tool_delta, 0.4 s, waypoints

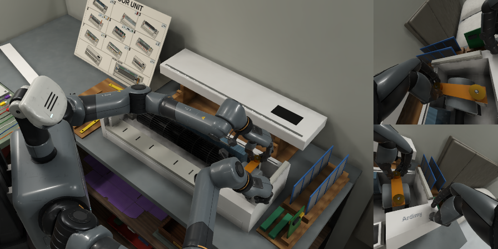R 209 1019 738, -2 99 17, 99 0 10, 4, tips 17 32 124, 25 61 125, 6 44 75, -13 40 67. L 243 1024 903, 2 100 3, -100 2 3, 16, tips 16 -28 123, 25 -60 125, 6 -59 124, -13 -41 58. Base. Camera 1165, 0 69 72, 100 0 0

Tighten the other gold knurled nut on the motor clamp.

R500501507500500500501t501499500i500501500m500500500r500500501 L500499501501501564484t507457478i498526488m500520488r500500499 B500500500
